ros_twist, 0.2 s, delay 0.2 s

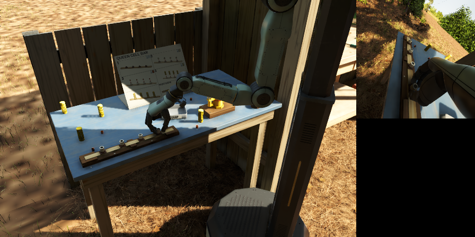R 509 190 890, 0 0 -100, 91 41 0, 19, tips 19 37 148, 31 75 149, 7 75 149, -13 51 69. Base. Camera -4 1171 1641, 33 -78 -53, -93 -38 -2

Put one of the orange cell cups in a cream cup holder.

twist: {linear: {x: -0.001, y: 0.000, z: 0.129}, angular: {x: 0.00, y: 0.00, z: 0.00}}
gripper: {position: 0.027}
thumb: {thumb_x: 0.000, thumb_y: 0.000, thumb_z: 0.000}
index: {index_x: 0.000, index_y: -0.009, index_z: 0.002}
middle: {middle_x: 0.001, middle_y: -0.006, middle_z: -0.002}
ring: {ring_x: 0.000, ring_y: -0.006, ring_z: 0.020}
cmd_vel: {linear: {x: 0.000, y: 0.000}, angular: {z: 0.00}}
